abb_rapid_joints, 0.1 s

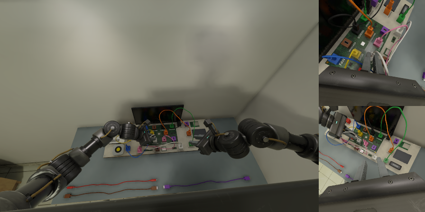R joints 31 55 -63 139 -50 -52 93, 371 -199 224, 45 37 -81, 64 -77 0, 30. L joints 27 16 -50 81 -51 -30 32, 469 1 73, 16 -59 -79, -95 -30 4, 9. Torso joints 918. Base. Head -5 52. Camera 125 -7 827, 61 -5 -79, -9 -100 0
T_ROB_R: MoveAbsJ [31.1,55.4,-62.7,138.8,-49.8,-51.8,93.3], vmax, fine, tool0;
T_ROB_R: g_MoveTo 29.5;
T_ROB_L: MoveAbsJ [27.1,15.9,-49.7,80.8,-51.2,-30.1,31.9], vmax, fine, tool0;
T_ROB_L: g_MoveTo 8.9;
Set_torso [917.6];
Set_base [0.0,0.0,0.0];
Set_head [-5.0,51.9];

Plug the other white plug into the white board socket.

T_ROB_L: MoveAbsJ [26.8,15.8,-49.9,79.7,-50.1,-29.5,30.6], vmax, fine, tool0;
T_ROB_L: g_MoveTo 0.0;
